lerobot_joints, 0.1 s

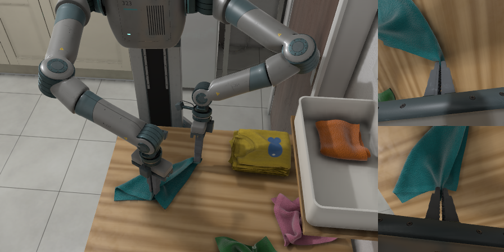R joints 88 2 -108 70 93 -73 -80, 658 56 73, 1 -2 -100, 53 85 -1, 6. L joints 91 44 -124 131 46 -63 -1, 502 202 47, 31 -7 -95, -93 20 -32, 3. Torso joints 726. Base. Camera 1388 198 1184, -68 -2 -74, -2 100 -1
{"right_j1.pos": 87.9, "right_j2.pos": 2.4, "right_j3.pos": -108.1, "right_j4.pos": 70.2, "right_j5.pos": 93.3, "right_j6.pos": -72.8, "right_j7.pos": -80.4, "right_grip.pos": 4, "left_j1.pos": 91.2, "left_j2.pos": 44.1, "left_j3.pos": -124.3, "left_j4.pos": 131.2, "left_j5.pos": 46.0, "left_j6.pos": -63.1, "left_j7.pos": -0.7, "left_grip.pos": 2, "t1.pos": 725.6, "forward.pos": 0.0, "left.pos": 0.0, "turn_left.pos": 0.0}

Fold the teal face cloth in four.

{"right_j1.pos": 90.3, "right_j2.pos": 6.7, "right_j3.pos": -107.7, "right_j4.pos": 75.7, "right_j5.pos": 92.7, "right_j6.pos": -72.6, "right_j7.pos": -68.7, "right_grip.pos": 6, "left_j1.pos": 95.3, "left_j2.pos": 42.4, "left_j3.pos": -122.4, "left_j4.pos": 128.5, "left_j5.pos": 55.6, "left_j6.pos": -63.1, "left_j7.pos": -2.8, "left_grip.pos": 1, "t1.pos": 725.5, "forward.pos": 0.0, "left.pos": 0.0, "turn_left.pos": 0.0}
